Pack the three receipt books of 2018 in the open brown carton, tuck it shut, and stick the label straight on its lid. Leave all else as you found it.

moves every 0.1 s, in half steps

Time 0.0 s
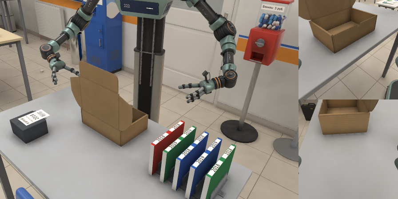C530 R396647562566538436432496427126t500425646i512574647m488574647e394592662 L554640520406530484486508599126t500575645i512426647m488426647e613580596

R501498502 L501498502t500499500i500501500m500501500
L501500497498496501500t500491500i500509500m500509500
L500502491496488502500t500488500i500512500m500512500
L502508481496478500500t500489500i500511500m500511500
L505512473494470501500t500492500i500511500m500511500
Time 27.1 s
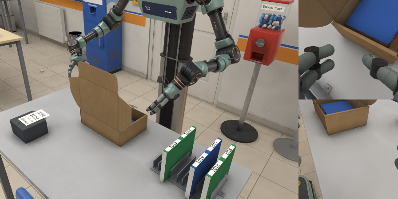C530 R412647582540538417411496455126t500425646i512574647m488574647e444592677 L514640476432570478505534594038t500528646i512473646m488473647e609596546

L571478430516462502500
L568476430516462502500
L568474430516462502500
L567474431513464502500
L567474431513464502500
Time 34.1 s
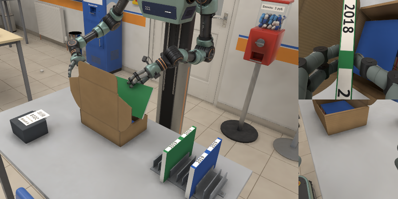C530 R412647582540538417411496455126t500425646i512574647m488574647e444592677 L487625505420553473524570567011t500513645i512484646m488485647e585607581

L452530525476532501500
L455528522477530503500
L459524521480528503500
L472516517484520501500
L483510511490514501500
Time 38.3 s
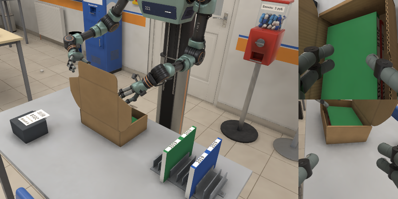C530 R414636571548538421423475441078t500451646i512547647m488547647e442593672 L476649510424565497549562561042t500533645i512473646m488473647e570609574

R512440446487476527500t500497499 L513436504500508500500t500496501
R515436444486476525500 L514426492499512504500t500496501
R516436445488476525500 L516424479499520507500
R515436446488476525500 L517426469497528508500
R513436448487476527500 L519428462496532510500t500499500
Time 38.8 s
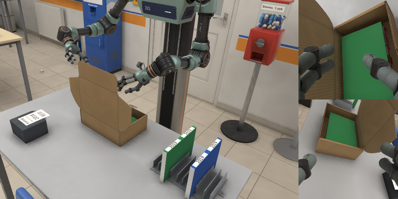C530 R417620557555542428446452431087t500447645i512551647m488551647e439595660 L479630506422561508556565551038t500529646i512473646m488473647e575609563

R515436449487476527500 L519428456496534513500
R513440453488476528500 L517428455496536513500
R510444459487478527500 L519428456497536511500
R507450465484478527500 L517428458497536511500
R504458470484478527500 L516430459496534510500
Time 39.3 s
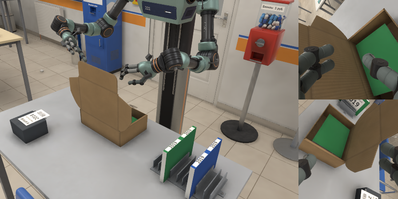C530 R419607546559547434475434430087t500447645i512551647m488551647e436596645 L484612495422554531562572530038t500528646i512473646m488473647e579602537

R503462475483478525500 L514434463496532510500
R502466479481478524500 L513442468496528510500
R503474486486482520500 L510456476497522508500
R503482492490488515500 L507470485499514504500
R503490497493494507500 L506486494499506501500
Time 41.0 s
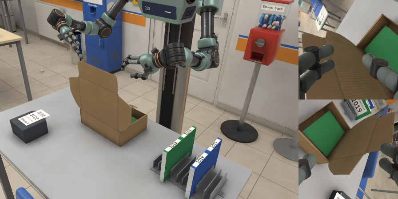C530 R420600541560550438498423437087t500447645i512551647m488551647e434594636 L486601488426550545562577515038t500528646i512473646m488473647e575595523

R501498501 B510513500
B520526499
B528536499
B531540499
B528536500
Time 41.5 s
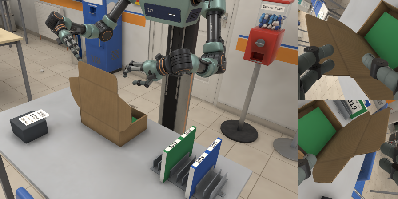C530 R424600522560550437498423436087t500447645i512551647m488551647e438594619 L490601468426550545562577515038t500528646i512473646m488473647e579594506

B521527500
B511514500
hold
hold
hold
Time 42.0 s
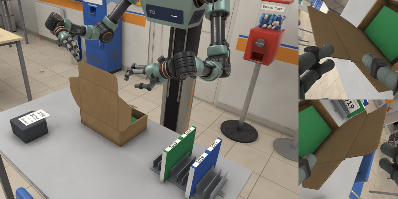C530 R425600518560550437498423437087t500447645i512551647m488551647e440594612 L491600464426551545562577515038t500528646i512473646m488473647e581595497

hold
hold
hold
hold
hold
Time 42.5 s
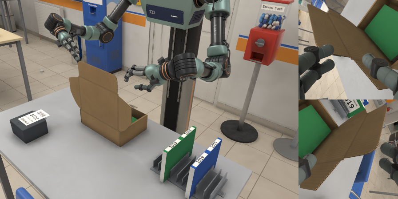C530 R426600516560550437498423436087t500447645i512551647m488551647e440594611 L492601462426550545562577515038t500528646i512473646m488473647e581594497

hold
hold
R492502486 L489502489t500507500i500493500m500493500
R485506467 L476504476t500515500i500485500m500484500
R485514450 L458510474t500522500i500478500m500477500
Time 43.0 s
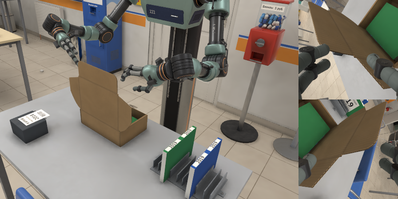C530 R423601512560550437498423437087t500447645i512551647m488551647e440594607 L488601460426550545562577515057t500538646i512464646m488464647e577594496

R495522443 L445518484t500519500i500481500m500481500
R522528445 L439526510
R546530452 L442530535
R558528457 L446528548499500501500
R554522464497500503500 L454522545497502503500
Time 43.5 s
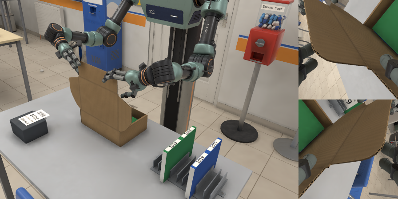C530 R431608499560550437498423437087t500447645i512551647m488551647e447595595 L473608465426550546562578514087t500553646i512448646m488449647e564595501

R535516476493494507500 L470514530493506507500
R516510487486490511500 L484510513486510511500
R501506499479486515500 L497506503480512517500
R497506508474486520500 L506504500476514521500
R500508514472490522500 L513508504473512524500
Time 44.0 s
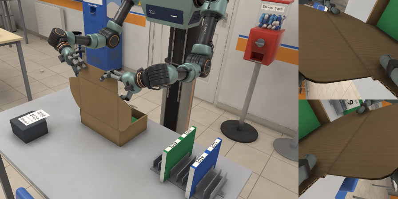C530 R434611497560547435515414451087t500447645i512551647m488551647e451596593 L470611467424547545551586496087t500553646i512448646m488449647e561597504

R507514516469494522500 L515514510473506527500
R513518516467496521500 L514518514473502527500
R513518516467498521500 L513520516473502527500
R511520514469500522500i500499500 L511520514470502527500
R508520511470500524500 L511520511470500524500
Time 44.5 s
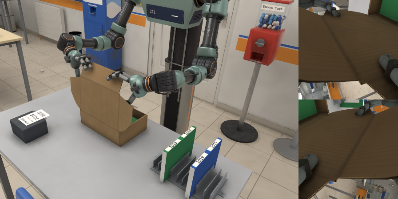C530 R437615500553539425533409476088t500448645i512555646m488551647e456602603 L474615471415539537530591473088t500552646i512444646m488449647e570602511

R508528511470500524500t500498500i500497500 L511526511470498524500i500504501
R510532513473504524500i500495500 L511534511470496521500i500506501
R506536514484510521500 L513536510476492510500t500502499i500508501
R501536518497516520500t500497500i500492501 L517536506480484497500i500509501
R493522524510518521500t500497500i500491501 L524522499482482487500t500499500i500505501m500501500
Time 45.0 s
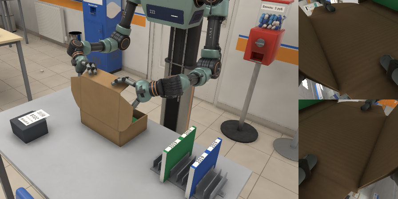C530 R438623504540537416548414485091t500447645i512557646m488551647e464606613 L477623472410538522525586456091t500553645i512442646m488449647e578606521

R486508528520518526500i500490501 L531508492480482477500t500493501i500507501m500504500
R481496530524516527500t500501500i500489501 L534498486480484472500t500489501i500510502m500507500
R480494528524514527500t500501500i500488501 L531494486479486470500t500490500i500512501m500507500
R481492524521510530500i500487501 L527490487475490472500t500506500i500507501m500496500
R483488517520508534500i500486501 L521488487470492473500i500508501m500494500
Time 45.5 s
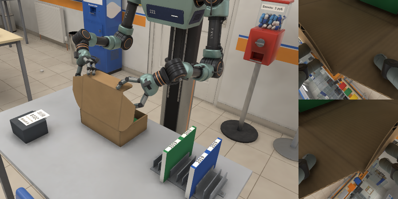C530 R433622511519559421565432465091t500446645i512557646m488551647e467607618 L484622469419559502548567444084t500547646i512442646m488452647e582607525

R484486513518506535500i500485501 L516486487468494476500i500509501
R484486513515504535500i500490502 L514486489468496479500t500504499i500511500
R484486513514500537500t500505500i500492501m500497500 L514484489465498479500i500512500
R486486511513498538500m500496500 L514484489465502479500i500513501
R486484508511496540500i500492501 L510484487466504480500i500514501
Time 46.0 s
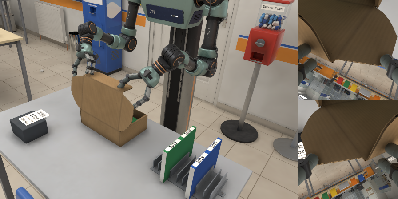C530 R429617513497570428581460458086t500450645i512557646m488549647e474608614 L488617466431570482558540429091t500553645i512443646m488448647e576608531

R487484504510492538500t500504500i500491501m500497500 L506486486468508481500i500514501
R487486493508486531500t500505500i500490501m500497500 L497488483472516486500i500515501
R486490483508478523500t500495500i500495500m500504499 L487492482479522487500m500500499
R486496477513474510500m500505500 L482496482493524484500i500513501
R487500476520474497500t500494500i500496501 L480502483506524480500
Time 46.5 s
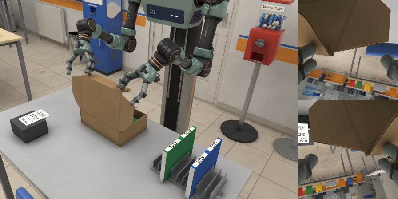C530 R426614511496574433593479471087t500448645i512554646m488550647e473607606 L485614462436574482548521415088t500554645i512449646m488448646e569607529

R492504477524476487500i500496501 L482506484516524479500t500499500i500510501
R494506480526478486500i500495501 L485510487520524477500
R500510489524478482500 L490514496523522478500i500508501
R506514494524478479500 L496518501526522480500
R508518500523480478500 L500522508526520483500i500506501
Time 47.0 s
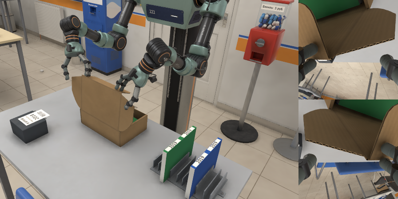C530 R426617507521585452594468485088t500447645i512552647m488552647e460600593 L482617461448585511534532411086t500553645i512451647m488448646e559600513

R511522503520484477500 L501526510527514485500
R518530507516498479500 L504534518526500486500i500505501
R524542510514514480500m500499500 L508544526523486489500
R530548513513526482500 L507550533520474489500i500505501m500501501
R532546510511532483500m500493501 L505550534518468490500i500504501m500505502
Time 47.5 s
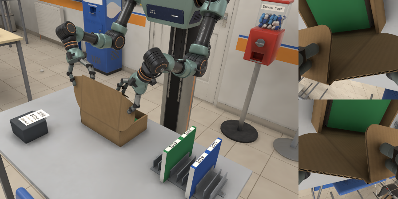C530 R431625510535585460584453475091t500447645i512550647m488559645e458599591 L484625468453585526542547423088t500553645i512454647m488441645e558599510

R535532507511534483500i500501500m500491502 L498532535518466493500i500500501m500508502
R540516503509532483500i500502500m500490502 L494516540520468494500i500495499m500510502
R544496499502528482500m500490502 L488494542520474500500t500499501i500494499m500509502
R544480496496520482500m500492501 L486480542520480506500m500507501
R535470493494514483500t500503501 L487472535517486509500t500497501
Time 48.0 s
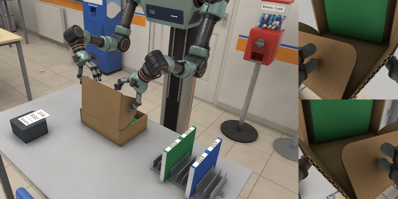C530 R441626510539580454569442457090t500443645i512551647m488548647e465603596 L482625476447580528556558442091t500558645i512449647m488451647e560603518

R526470492494508489500t500505500m500498500 L490470524511492509500t500494501
R516480496496504493500t500506501 L494480514t500493501m500501500
R510490499497502497500t500507501m500501500 Lt500493501m500499500
Rt500507501m500502500 Lt500493500
Rm500503500 Lt500493500m500498500
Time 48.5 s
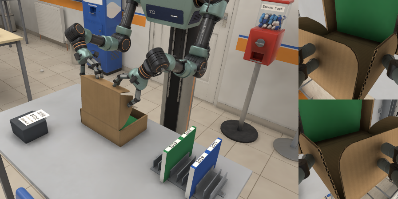C530 R443622509541578452566438456088t500445646i512551647m488549647e466603596 L481622478444577530556562445088t500554646i512448647m488451647e561603520

Rt500506500m500503500 Lt500493500m500498500
Rt500506500m500503500 Lm500498500
Rt500506500 Lm500498500
hold
Lm500499500
